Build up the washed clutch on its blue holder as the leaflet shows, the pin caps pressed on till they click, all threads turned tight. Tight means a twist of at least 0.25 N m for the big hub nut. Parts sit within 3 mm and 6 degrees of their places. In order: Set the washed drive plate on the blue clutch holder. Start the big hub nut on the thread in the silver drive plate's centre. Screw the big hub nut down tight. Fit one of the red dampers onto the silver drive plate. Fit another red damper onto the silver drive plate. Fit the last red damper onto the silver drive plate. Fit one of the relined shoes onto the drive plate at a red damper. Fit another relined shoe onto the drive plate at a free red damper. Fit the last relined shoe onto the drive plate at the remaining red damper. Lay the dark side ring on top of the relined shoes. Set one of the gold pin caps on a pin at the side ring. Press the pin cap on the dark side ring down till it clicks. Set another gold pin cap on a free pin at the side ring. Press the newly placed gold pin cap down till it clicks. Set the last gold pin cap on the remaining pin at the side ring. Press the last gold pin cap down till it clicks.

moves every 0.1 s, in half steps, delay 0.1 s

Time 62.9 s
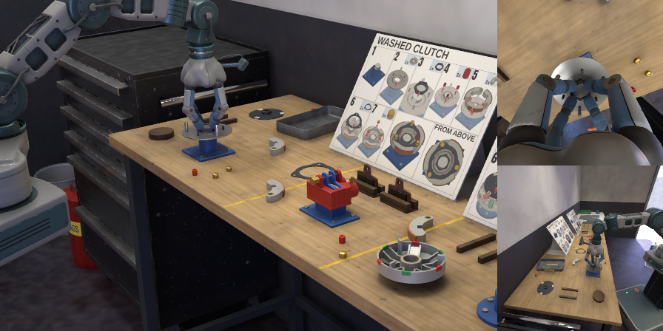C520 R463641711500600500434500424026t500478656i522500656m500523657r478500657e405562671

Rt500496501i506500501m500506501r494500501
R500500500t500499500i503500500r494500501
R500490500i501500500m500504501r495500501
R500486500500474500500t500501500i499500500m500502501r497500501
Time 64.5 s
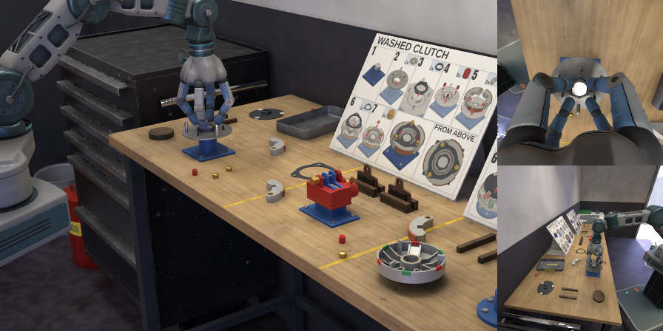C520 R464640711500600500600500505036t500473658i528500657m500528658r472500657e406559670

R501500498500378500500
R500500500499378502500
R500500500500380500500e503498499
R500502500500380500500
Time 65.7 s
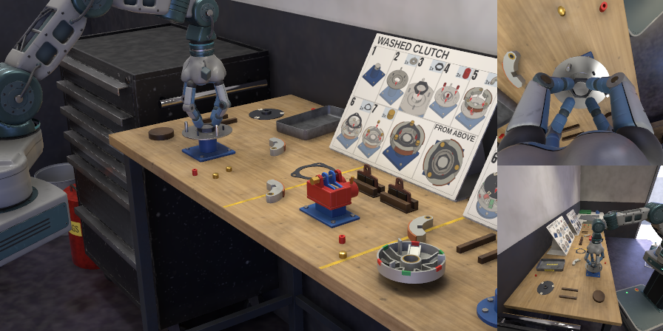C520 R464640711500600500415500552036t500473658i528500657m500528658r472500657e408555669

R500500500501378498500e498498499
R500504500501406498500
R498512499500452500500
R500514500t500505500i495500500m500495500r505500500
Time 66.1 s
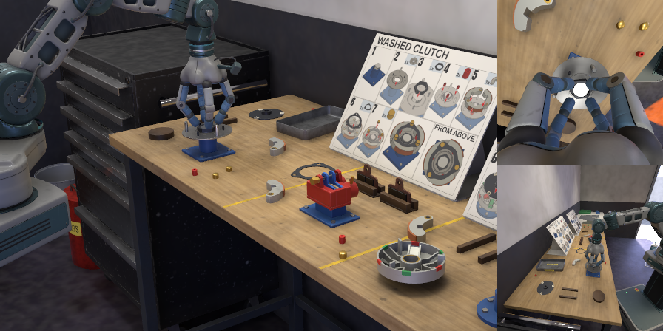C520 R463640711500600500404500473036t500473658i528500657m500528658r472500657e408555669

hold
R500502500t500501500i499500500m500498500r501500500
R500504500t500503497i493500496m500492496r507500496
R500504500500528500500t500506497i490500496m500489496r510500496
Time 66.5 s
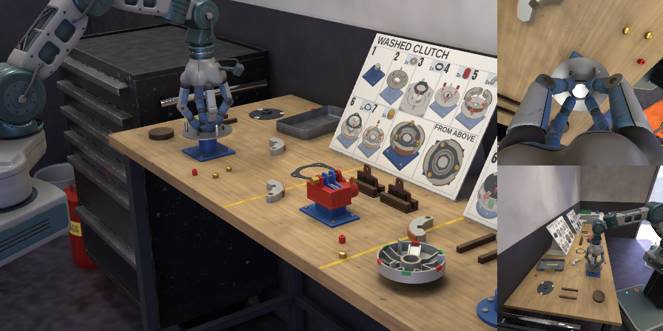C520 R463642711500600500406500467032t500475658i526500658m500526658r475500658e409555669

R500504500500574500500t500507498
R502504501500608500500i493500498m500491497r507500498
R502506501500622500500t500506498i491500497m500490496r509500497
R502506501500624500500t500507497i490500496m500488495r510500496
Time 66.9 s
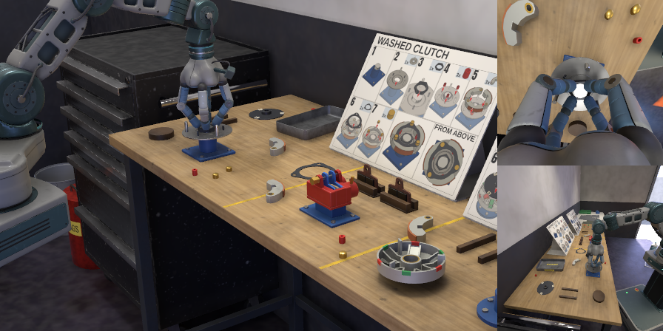C520 R463641711500600500401500511026t500478657i522500656m500523657r478500656e408555669

R502506501500624500500i489500495m500487494r511500495e495512504
R502506501500624500500t500508497i488500495m500486494r512500495
R502506501500624500500t500509496i486500494m500485493r513500494
R502506501500624500500t500510495i485500493m500484492r514500493
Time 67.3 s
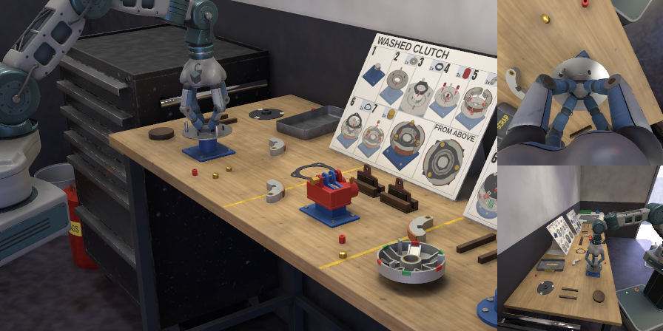C520 R463641711500600500446500584026t500478657i522500656m500523657r479500656e407556670

R502506501500624500500t500511495i484500492m500482491r516500492
R502506501500624500500i485500493m500483492r515500493e496514502
R502506501500624500500t500510496
R502506501500626500500
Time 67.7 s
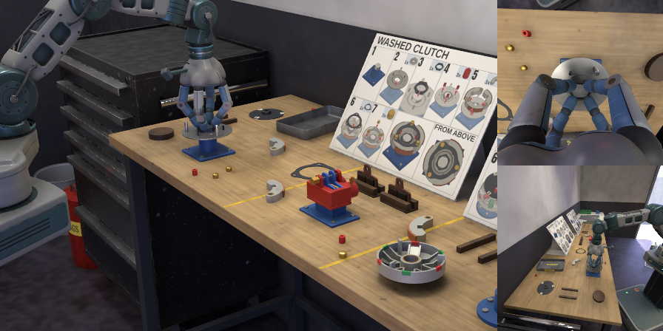C520 R463641711500600500530500595026t500478657i522500656m500523657r479500656e407558670

R502506501500626500500m500484493r514500493
R502506501500624500500
R502506501500624500500t500509496i486500494m500485493
R502506501501624498500i487500494r513500494e496512502
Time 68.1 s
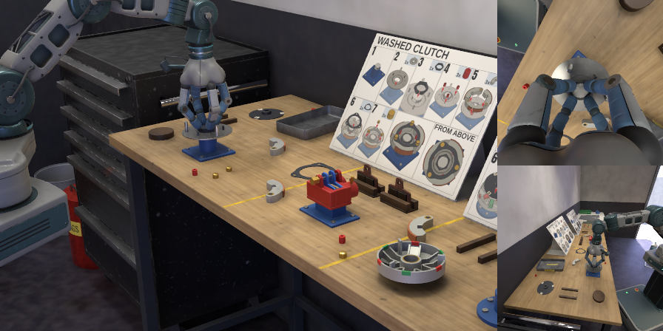C520 R463641711500600500597500525026t500478657i522500656m500523657r479500657e406559670

R502506501501624498500
R502506501500624500500
R503506502500624500500
R502506501500624500500
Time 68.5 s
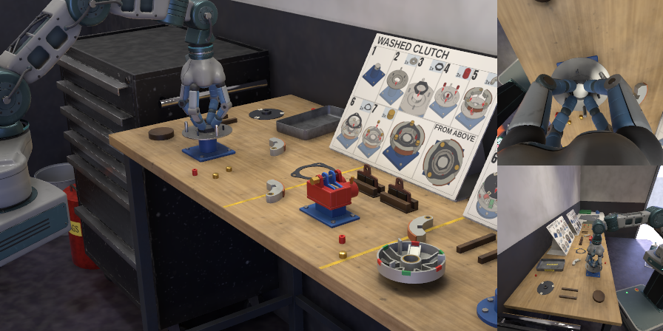C520 R463641711500600500581500441026t500478657i522500656m500523657r479500657e406560671

R502506501501624498500
R502506501500624500500e496510500
R502506501500624500500
R502506501500624500500
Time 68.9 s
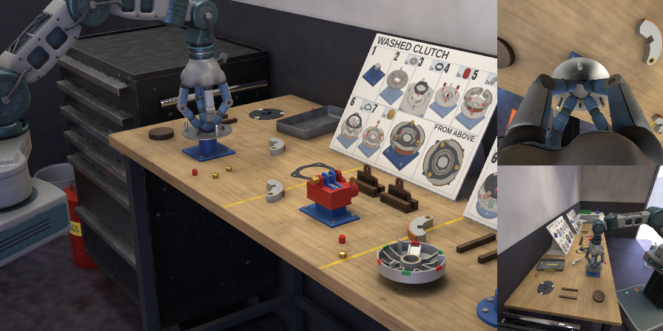C520 R463642711500600500516500401026t500478657i522500656m500523657r479500657e406561670

R502506501498624499500
R502506501498598499500e496508502
R502506501500550500500
R503506499500516500500
